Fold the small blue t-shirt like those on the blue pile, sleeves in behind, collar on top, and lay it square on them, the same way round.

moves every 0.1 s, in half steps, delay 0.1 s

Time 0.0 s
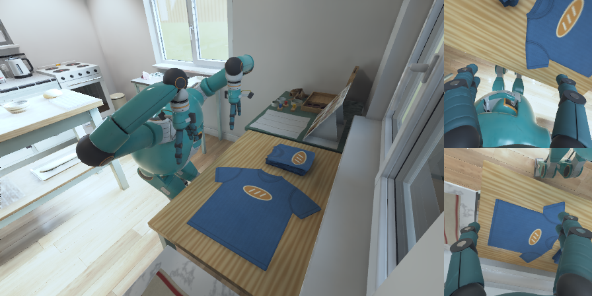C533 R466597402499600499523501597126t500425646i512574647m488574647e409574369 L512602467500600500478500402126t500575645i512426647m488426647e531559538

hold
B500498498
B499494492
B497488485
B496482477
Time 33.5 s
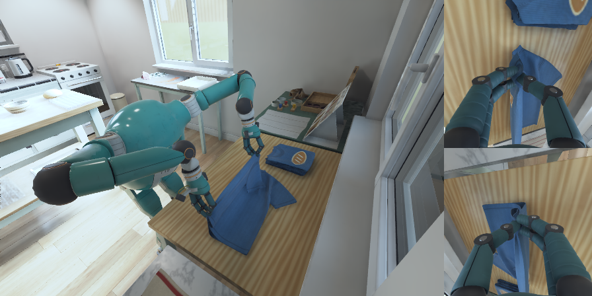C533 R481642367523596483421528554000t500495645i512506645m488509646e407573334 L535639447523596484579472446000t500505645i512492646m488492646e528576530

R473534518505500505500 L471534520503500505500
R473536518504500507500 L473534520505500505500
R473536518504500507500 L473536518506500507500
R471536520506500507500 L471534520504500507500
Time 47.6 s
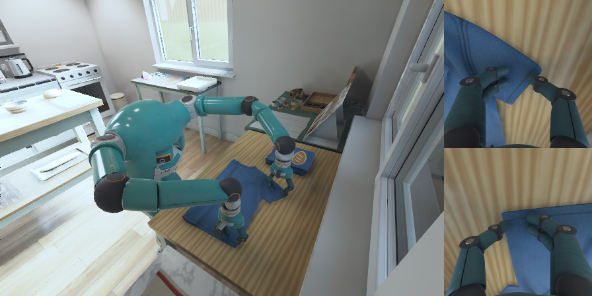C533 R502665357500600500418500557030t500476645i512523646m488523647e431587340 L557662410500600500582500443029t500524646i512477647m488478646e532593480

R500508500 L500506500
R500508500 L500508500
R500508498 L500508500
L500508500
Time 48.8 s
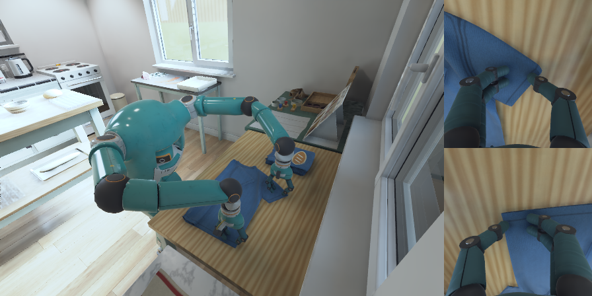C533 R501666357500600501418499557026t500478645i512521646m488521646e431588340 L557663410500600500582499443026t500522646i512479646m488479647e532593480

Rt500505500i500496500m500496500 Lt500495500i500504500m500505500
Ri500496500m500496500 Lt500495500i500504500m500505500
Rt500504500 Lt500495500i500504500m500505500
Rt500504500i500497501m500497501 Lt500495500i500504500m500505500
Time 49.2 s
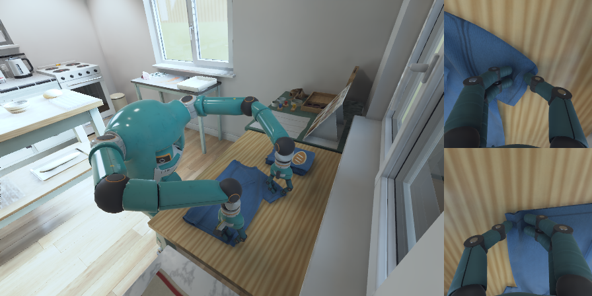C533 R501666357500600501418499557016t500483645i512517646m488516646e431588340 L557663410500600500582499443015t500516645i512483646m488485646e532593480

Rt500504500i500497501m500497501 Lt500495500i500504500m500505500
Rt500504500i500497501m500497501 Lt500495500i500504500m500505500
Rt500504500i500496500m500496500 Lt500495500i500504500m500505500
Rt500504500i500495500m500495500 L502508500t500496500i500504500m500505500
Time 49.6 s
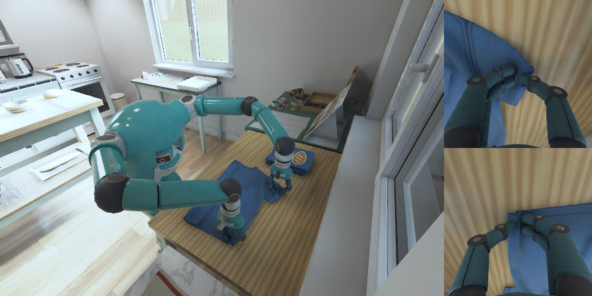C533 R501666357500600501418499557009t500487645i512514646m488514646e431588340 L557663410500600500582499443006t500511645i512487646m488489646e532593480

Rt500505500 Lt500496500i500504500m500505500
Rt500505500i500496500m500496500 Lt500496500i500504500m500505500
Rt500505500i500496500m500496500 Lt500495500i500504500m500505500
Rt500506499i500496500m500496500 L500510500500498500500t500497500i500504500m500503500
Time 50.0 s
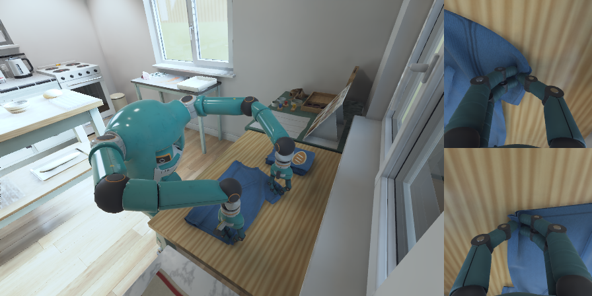C533 R501666357500600501418500557001t500491646i512510646m488509646e431588340 L557663410500600500582499443000t500507646i512491646m488493647e532593479

Rt500506499i500495500m500495500 L500510502t500500499i500504500m500501499
Rt500501499i500499500m500495500 L500508502t500500499i500505500
Rt500507497i500495498m500495498 Li500506500
Rt500520489i500485493m500485493 Li500506500
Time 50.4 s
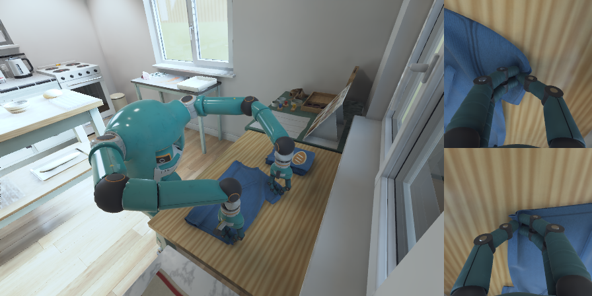C533 R501665357500600500418500557000t500492647i512509647m488507647e431588340 L557663410501600499583499444000t500508646i512494647m488493647e532593480

Rt500531480i500477487m500477487 L502508500t500493497i500505497m500505498
Rt500533477i500474486m500475485 Lt500480489i500514492m500515493
Ri500475486m500475486 Lt500470481i500523486m500523488
Lt500468479i500525485m500525486
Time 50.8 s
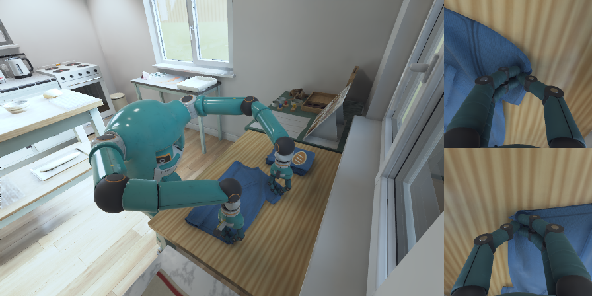C533 R502666357500600501418500557000t500495645i512508646m488506646e431588340 L557663410501600499583499444000t500507645i512496646m488495646e532593480

Rt500531478 Lt500469479
hold
L500508500
hold
hold
R500508498
hold
hold
R500510498
hold
R500508498
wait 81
R500506498498500498500 L498504502500502500500
R500502498497500496500 L496496503500502498500
R498498498497500495500 L495486505497500496500
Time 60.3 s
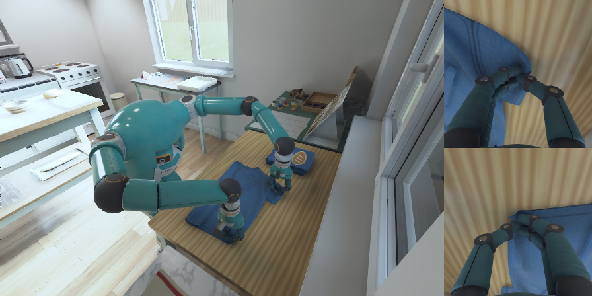C533 R502666357501600500418500557000t500495645i512507646m488506646e431588340 L557663410501600499583499444000t500506645i512496646m488495646e532593480

R496494499495500495500 L493476506497500495500
R496488501494500493500 L489468506494500493500
R496486503494500491500 L487466509494500493500
R495486505494500491500 L486468511494500493500
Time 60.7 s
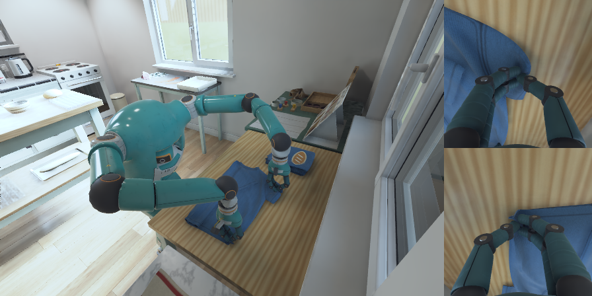C533 R501664357506600496418507557000t500495645i512507646m488506646e428585338 L555658411506600496582493444000t500506645i512496646m488495646e533588486

R495486503492498491500 L484470511494502491500
R495488503492498491500 L482472512494502493500
R495490503492500489500 L482474512494500493500
R494492501494502489500 L478476513496500493500
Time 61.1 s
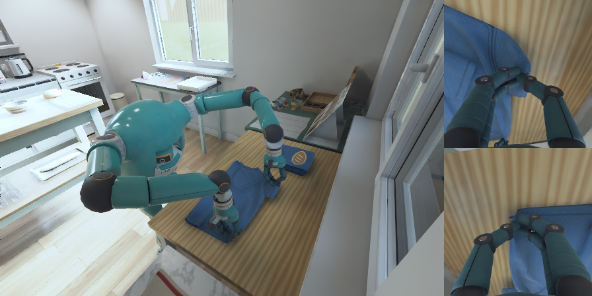C533 R500661358512599492418514555000t500495645i512507646m488506646e425584338 L552652414511599492581487443000t500506645i512496646m488495646e534585491

R493492504494500491500 L477476515496500493500
R493490504492500491500 L475476517494500493500
R493492506492500489500 L471478518495500495500
R491494506494500489500 L471478518495500495500
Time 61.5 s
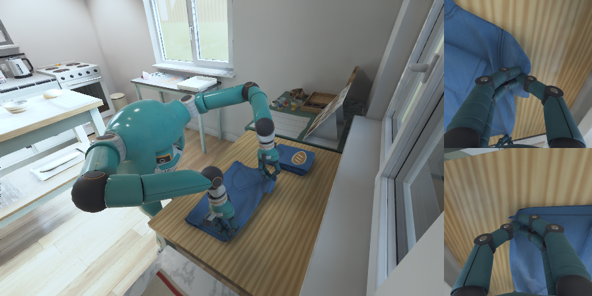C533 R499659358519597486420523555000t500495645i512507646m488506646e422582336 L547647417517598488580480444000t500506645i512496646m488495646e533581497

R491494504494500489500 L469482519496500493500
R491494504494500491500 L469486519496500493500
R491496506492500491500 L469488521496500493500
R491500506492500489500 L471494520495500495500
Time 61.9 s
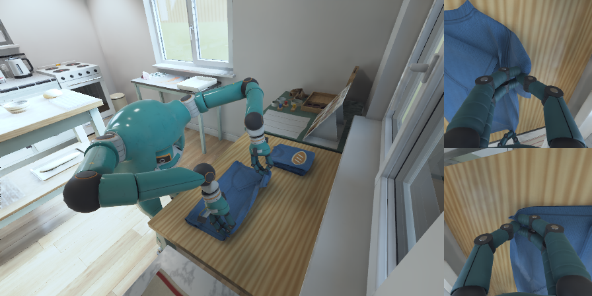C533 R497658360527595482422532553000t500495645i512507646m488506646e418581335 L540643421522596485579474445000t500506645i512496646m488495646e533578503

R491500504492500489500 L471498518495500495500e496488521
R493502504494500489500 L471504518497500495500
R493502504494500489500 L469506519497500496500
R491504504492500489500 L468510521497500496500
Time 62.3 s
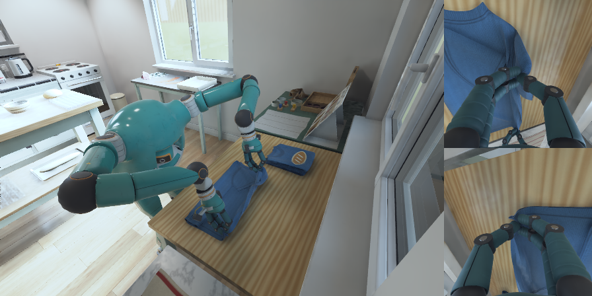C533 R495657361534591476425542551000t500495645i512507646m488506646e416581334 L534642425526595482578468446000t500506645i512496646m488495646e532576508

R491502506492500489500 L468512521497500496500
R493504506492500489500 L469514519497500496500
R493504504492500489500e498498500 L471514518497500496500
R493504504492500489500 L473516518497500496500
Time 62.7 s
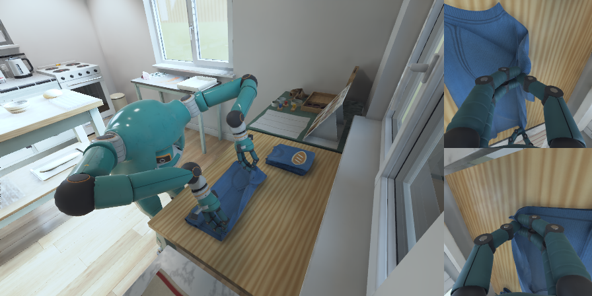C533 R494658362542586471429550548000t500495645i512507646m488506646e415582334 L527644429529593479577464447000t500506645i512496646m488495646e532576511

R493502506494500489500 L473516518499500496500
R493504504494500491500 L475518515499500496500e500496498
R493508504494500491500 L477522515
R493508504494500491500 L478526515
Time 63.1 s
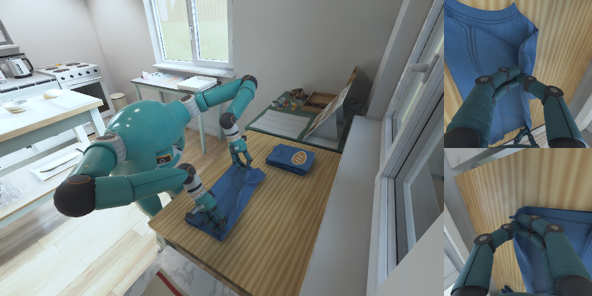C533 R492658362548581467433558546000t500496645i512507646m488506646e414582333 L522648433532592478576461447000t500506645i512496646m488495646e532577511

R493508506494500491500 L478528515500500500500
R495506503494500493500 L482526512
R495506503494500493500 L486524509
R496504503495500495500 L489520506
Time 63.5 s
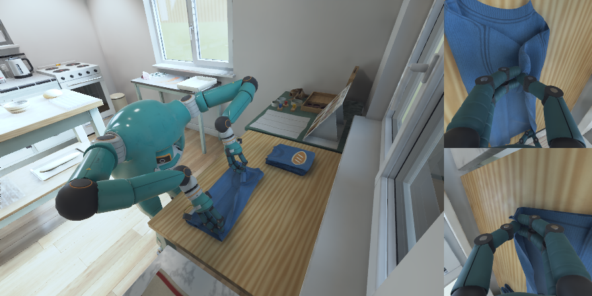C533 R491660363554576464437565543000t500496645i512507646m488506646e414585333 L517654436532592478575461448000t500506645i512496646m488495646e533580511

R496504503497500496500 L493514506498500500500
L496506503
hold
hold
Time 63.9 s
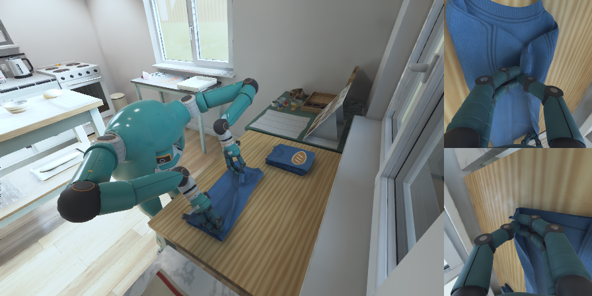C533 R490660364555574462439567542000t500496645i512507646m488506646e415586333 L516657437532592477576460448000t500506645i512496646m488495646e534581511

hold
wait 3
R496502503503500504500 L498502500502500502500
R493502504506500509500 L496502503505500503500
R493500504509500513500 L496500503503500505500
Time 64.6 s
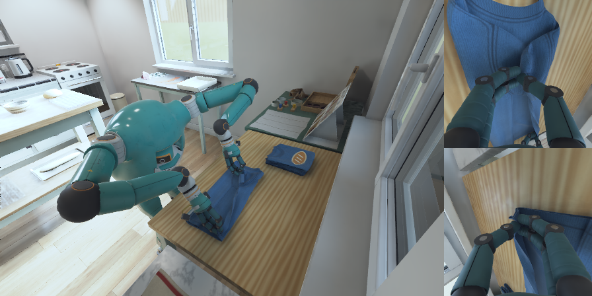C533 R489661364553577464436564543000t500496645i512507646m488506646e414585333 L515657437531592478576462447000t500506645i512496646m488495646e534581510

R493500506509500513500 L496500503503500505500
R491502506509500513500 L498502502503500505500
R491502504508500511500 L496502503505500505500
R493500504508500511500 L496502503505500505500
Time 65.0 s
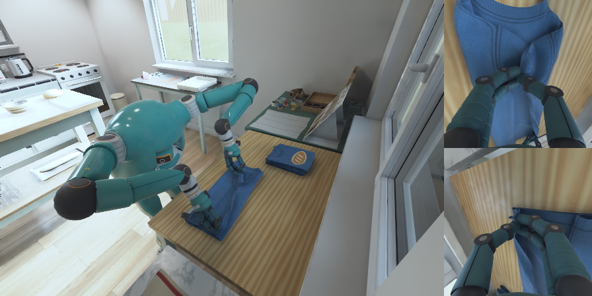C533 R488661365546583469431556547000t500496645i512507646m488506646e413584333 L514657437527594481577467446000t500506645i512496646m488495646e534581510

R493500506506500511500 L496502501503500505500
R495500505504500507500
hold
hold
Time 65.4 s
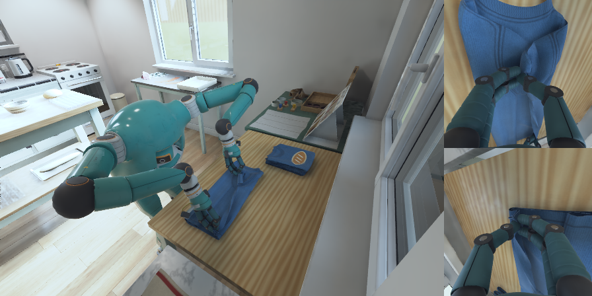C533 R486661366541586471428550548000t500496645i512507646m488506646e413583333 L514657437525595482578469446000t500506645i512496646m488495646e534581510

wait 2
R498500500503500505500t500528481i500478488m500479488 L498500502503500504500t500473482i500521488m500521488
R496500503508500511500t500511492i500492495m500493495e501486504 L496498503505500505500t500489492i500506495m500506495
R496500503509500513500t500488500i500511500m500512500 L496498503506500507500t500511500i500486500m500487500
R495500503509500513500t500478501i500518501m500520501 L495500503504500507500t500521501i500478501m500479501
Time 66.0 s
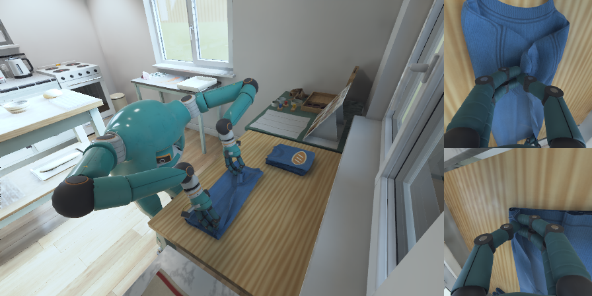C533 R486661366538589474427546550000t500495645i512507646m488506646e413582333 L513657438523596484579472445000t500506644i512496646m488495646e534581510

R495500503509500513500t500476501i500520501m500521501 L495500505504500507500t500524502i500476502m500478502
R495498503509500513500t500485501i500513501m500513501 L495498505505500505500t500515501i500486501m500487501
R495500505509500513500t500495500i500505500m500505500 L495498503505500505500t500505500i500495500m500495500
R495500505511500514500 L495500503504500507500t500499500
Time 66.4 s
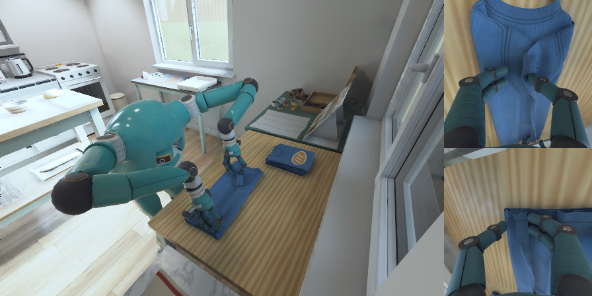C533 R485661367530593479423536552036t500473645i512526646m488526646e414580334 L512657439518597487580478445037t500528645i512474647m488474647e534580511

R496500503511500514500 L495500503504500507500
R496500503509500513500m500499500 L495500503505500505500t500499500
R495500503509500513500 L496500503505500505500
R495500503509500513500 L495500503506500507500
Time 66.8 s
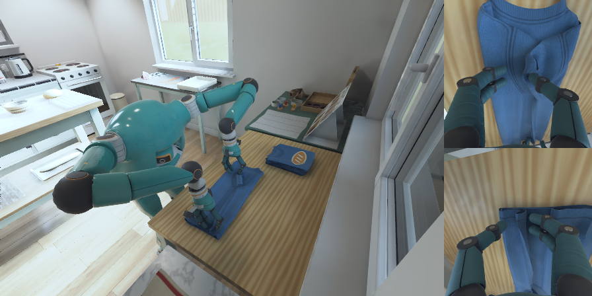C533 R483661368520597486420524554037t500472645i512527646m488527646e415580334 L511657440514599490581483444037t500527645i512473647m488474646e534580510

R493502506509500513500 L493500504504500507500e498492498
R491502508508500511500 L491500504504500507500e498490498
R489502508506500511500 L491498506505500505500e500496498
R487502509506500511500 L491498508505500505500
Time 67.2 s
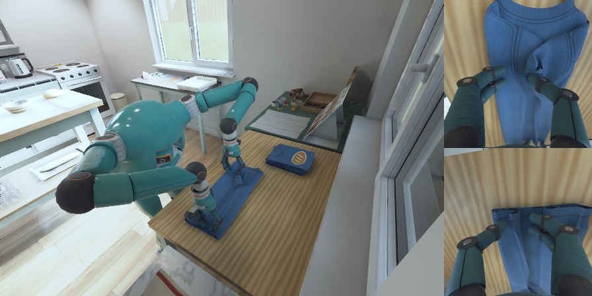C533 R482662369511599492418514556037t500472645i512527646m488526646e415580334 L509657441509599494582489443037t500527645i512473647m488474646e533579510

R487502509508500511500 L489498508506500507500
R487500509508500511500 L489498508504500507500
R487496509506500509500 L487496509504500507500
R486492511504500507500e500492502 L486490511503500505500
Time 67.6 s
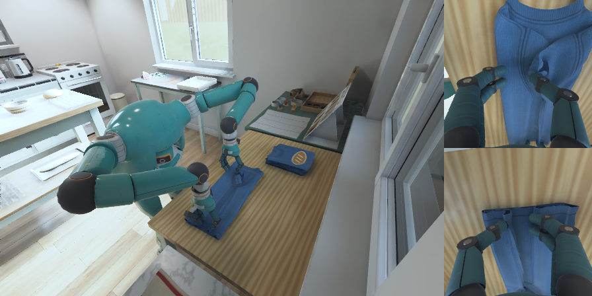C533 R479662371503600498417504556037t500472645i512527646m488526646e416581334 L507657442504600497582495443037t500527645i512473647m488474646e533579510

R484480511e492482502 L486478513505500505500
R486468509 L488468513505500505500
R491464506 L496466509
R496466503 L501468506
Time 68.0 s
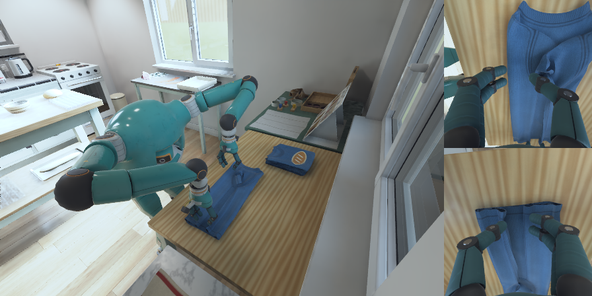C533 R476658374500600499417500556037t500472645i512527646m488526646e415578335 L504652445500600500582500443037t500527645i512473647m488474646e533577511

R500466500 L503470505
R500464500 L503472504
R500462500 L502472502
R500464500 L502474502
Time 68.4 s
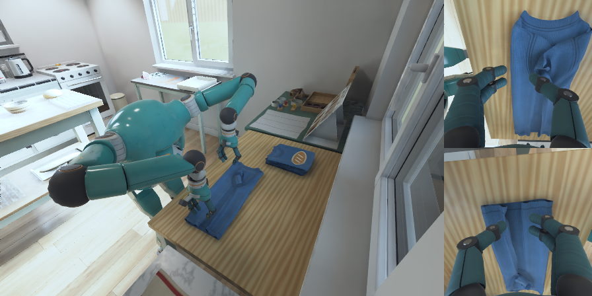C533 R475650374500600499417500556037t500472645i512527646m488526646e413575335 L504646446500600500582501443037t500527645i512473647m488474646e532575514

R500476502502500500500 L502484502
hold
hold
hold
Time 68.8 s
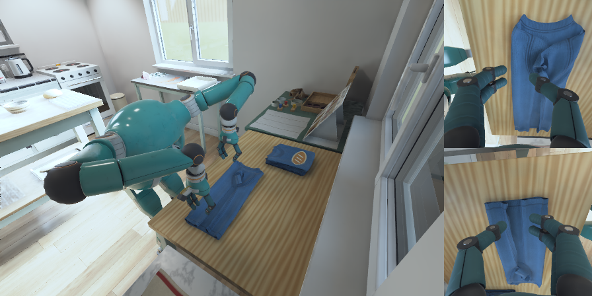C533 R475645374500600500417500556037t500472645i512527646m488526646e412573335 L505642446499600500582501443037t500527645i512473647m488474646e531573515

hold
L505500495500496502500
L512502487501492504500
L516502478501488506500
L519504474504486507500
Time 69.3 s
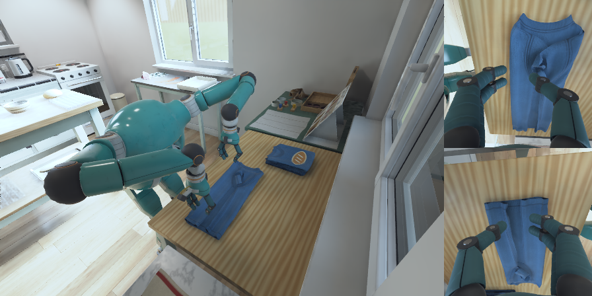C533 R475645374500600500417500556037t500472645i512527646m488526646e412573335 L506642445498600501584502445037t500527645i512473647m488474646e531574514

L524506469504482509500
L526508466504478509500
L524508469504478511500
L521510473504478511500e502504479
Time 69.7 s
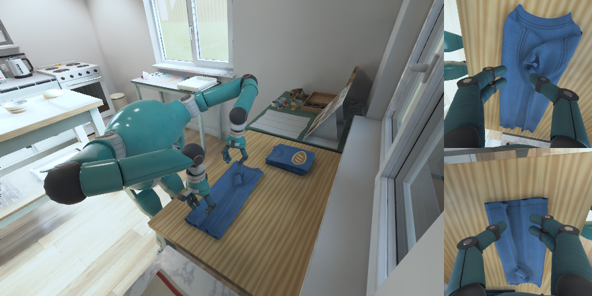C533 R475645374500600500417500556037t500472645i512527646m488526646e412573335 L511643439491600503590509457037t500527645i512473647m488474646e532576509

L518514476502478510500
L516514478502478510500
L513516483504478511500
L509518486504478511500
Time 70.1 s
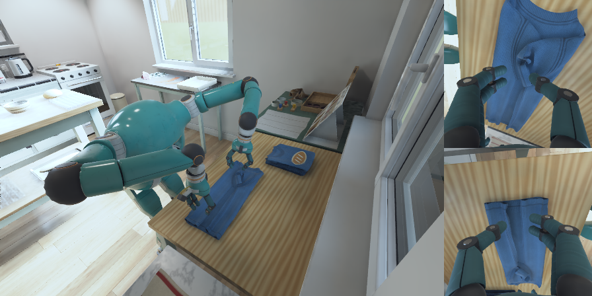C533 R475645374500600500417500556037t500472645i512527646m488526646e412574335 L515646433481598503595519475037t500527645i512473647m488474646e533579504

L506518491504480509500
L503518495504482507500
L500522498501490504500
L498528498
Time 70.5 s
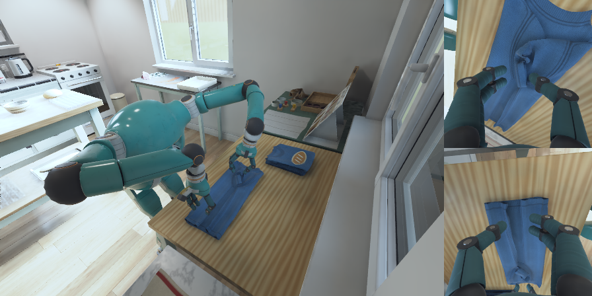C533 R475645374500600500417500556037t500472645i512527646m488526646e412574335 L516650431474597503596526488037t500527645i512473647m488474646e534581503

L498530500
L496526501
L496520501
L494516501
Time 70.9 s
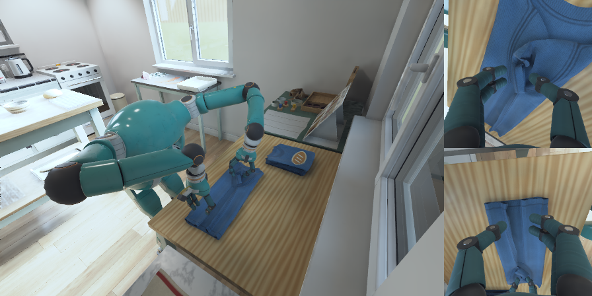C533 R475645374500600500417500556037t500472645i512527646m488526646e412574335 L515656431474597503596526489037t500527645i512473647m488474646e535584502

L484510503
L472504504
L468500502
L468500502
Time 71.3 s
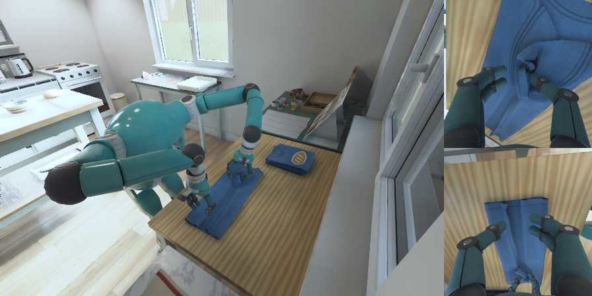C533 R475645374500600500417500556037t500472645i512527646m488526646e412574335 L511658432474597503596526489037t500527645i512473647m488474646e535584502

L470500502
L472500504
L470500504
L470500504
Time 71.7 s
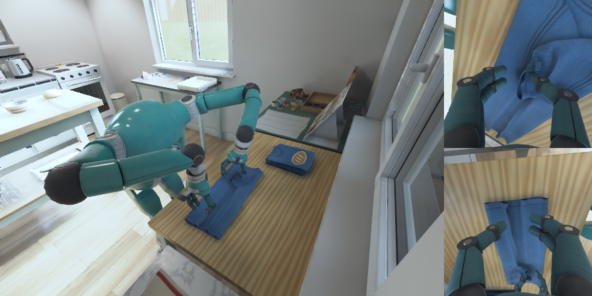C533 R475645374500600500417500556037t500472645i512527646m488526646e412574335 L504658432474597503596526489037t500527645i512473647m488474646e534584501

L472500502
L474500501
L474500503e496488493
Re500494502 L474500503e496490493
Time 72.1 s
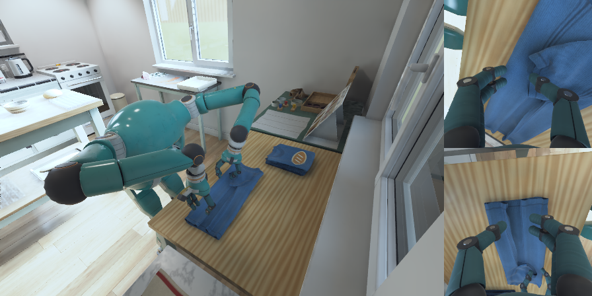C533 R475645374500600500417500556037t500472645i512527646m488526646e412574335 L498658433474597503596526489037t500527645i512473647m488474646e534583500

L472498504
L474494501
L476488501
L478480502
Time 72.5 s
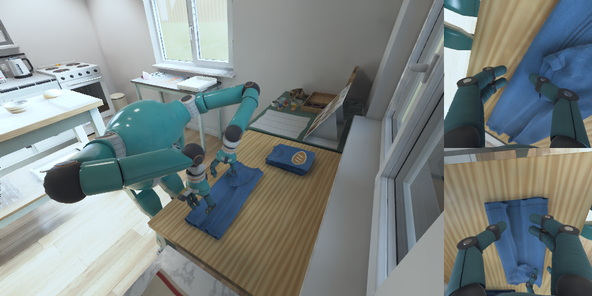C533 R475645374500600500417500556037t500472645i512527646m488526646e412573336 L493658433474597503596526489037t500527645i512473647m488474646e534582499

L484476503
L492476502
L496474499
L496474501
